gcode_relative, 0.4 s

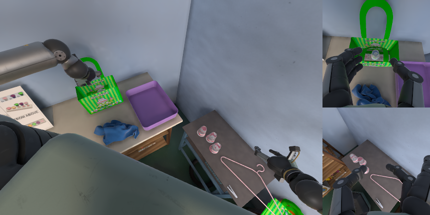R 464 -363 182, 75 12 -65, 16 -99 0, 46, tips 0 -33 145, 23 103 129, 0 31 146, -23 102 129. L 468 599 303, 44 51 -74, 76 -64 1, 66, tips 0 43 145, 23 -41 146, 0 -41 147, -23 -41 146. Base. Head 22 55. Camera 119 27 789, 53 21 -82, 38 -93 0

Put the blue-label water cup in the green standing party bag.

M2
